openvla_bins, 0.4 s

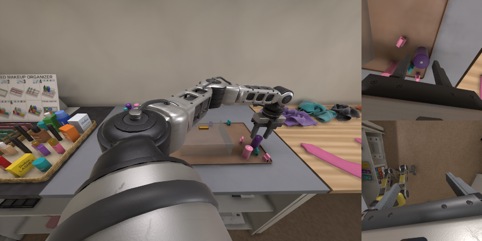R 361 273 -297, 0 81 58, 32 55 -77, 110. L 379 75 582, 0 82 58, 100 -1 1, 53. Base. Head 71 36. Camera 1273, 0 -81 -58

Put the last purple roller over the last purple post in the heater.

128 128 128 128 128 128 255 128 137 135 128 128 128 122 128 128 128 128 128
